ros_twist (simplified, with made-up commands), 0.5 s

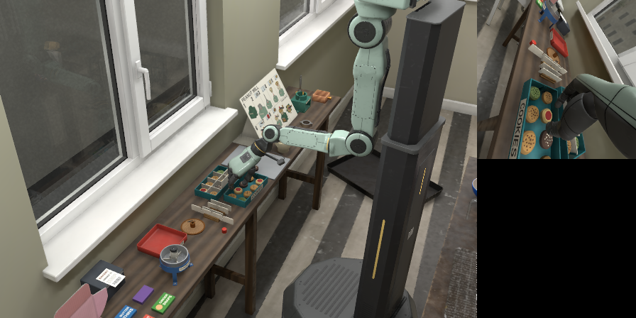R 479 157 47, 29 -11 -95, 37 93 0, 23, tips 19 28 149, 20 87 150, 9 53 82, -14 50 72. Camera -584 1530 1321, 51 -66 -55, -79 -61 -1

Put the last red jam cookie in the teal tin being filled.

twist: {linear: {x: 0.000, y: 0.000, z: 0.020}, angular: {x: 0.00, y: 0.00, z: 0.00}}
gripper: {position: 0.021}
thumb: {thumb_x: 0.000, thumb_y: 0.000, thumb_z: 0.000}
index: {index_x: 0.000, index_y: -0.005, index_z: 0.002}
middle: {middle_x: -0.002, middle_y: -0.001, middle_z: 0.013}
ring: {ring_x: 0.000, ring_y: -0.002, ring_z: 0.014}
